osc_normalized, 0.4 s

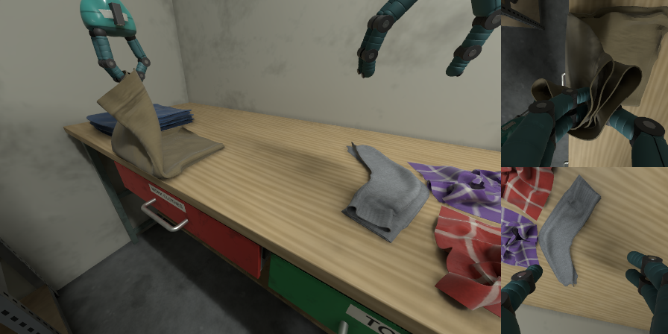R 559 32 1060, 16 8 -98, -43 91 0, 99, tips 0 -59 145, 12 58 147, -12 57 147. L 395 541 1024, 0 0 -100, 100 1 0, 0, tips 0 17 145, 12 2 146, -12 1 146. Base. Head 35 30. Camera 182 52 1061, 71 50 -50, 57 -82 0

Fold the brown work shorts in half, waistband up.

[0.000, 0.000, 0.000, 0.000, 0.000, 0.000, -0.58, 0.000, 0.000, 0.000, 0.000, 0.000, 0.000, 0.000, 0.000, 0.000, -0.168, -0.009, -0.005, -0.005, 0.009, -0.014, 1.00, 0.000, 0.000, 0.000, 0.000, 0.000, 0.000, 0.000, 0.000, 0.000, 0.184, -0.001, 0.002, 0.000, 0.000]
